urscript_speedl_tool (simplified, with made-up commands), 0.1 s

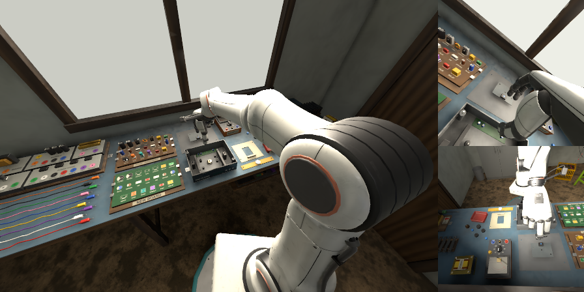R -88 508 580, 0 100 2, -36 -2 93, 77, tips 22 17 177, 34 115 178, 9 115 178, -14 58 92, -31 56 83. Base. Head 4 45. Camera 606, 0 71 70, 100 0 0

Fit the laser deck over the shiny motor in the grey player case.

speedl(in_tool([-0.002, 0.209, 0.052, 0.00, 0.00, 0.00]), a=5)
rq_move(111)
set_thumb([0.000, 0.000, 0.000])
set_index([0.000, 0.000, 0.000])
set_middle([0.000, 0.000, 0.000])
set_ring([0.000, -0.010, 0.017])
set_little([0.000, 0.000, 0.000])
set_base([0.000, 0.000, 0.00])
set_head([0.00, 0.00])
